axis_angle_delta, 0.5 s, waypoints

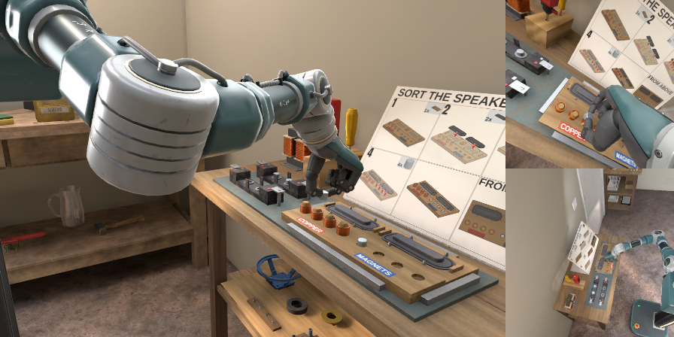R 506 -276 75, -8 11 -99, 100 1 -8, 4, tips 18 33 106, 18 59 109, 6 45 63, -11 43 56, -22 42 51. Base. Camera 58 -802 334, 46 84 -28, 88 -48 0

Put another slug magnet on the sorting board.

position: 0.2 -11.2 -1.2; rotation: 0.75 0.64 -0.17 2.3; gripper: 0.0; thumb: 0.0 0.8 -0.4; index: 0.2 -1.1 -0.6; middle: 0.0 0.0 0.0; ring: 0.0 0.0 0.0; little: 0.0 0.0 0.0
base: 0.0 0.0 0.0
